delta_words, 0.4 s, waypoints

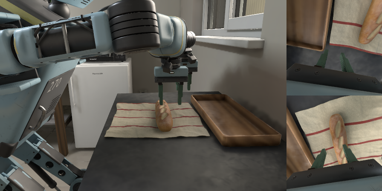R 91 233 744, 0 100 0, -100 0 1, 54. L 174 236 954, 0 100 0, -100 0 1, 38. Base. Camera 309, -1 27 96, 100 2 0

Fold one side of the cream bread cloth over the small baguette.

R right 56 down 12 near 65 tipaway 0 close 15 L left 5 down 30 near 57 tipaway 0 B500500500
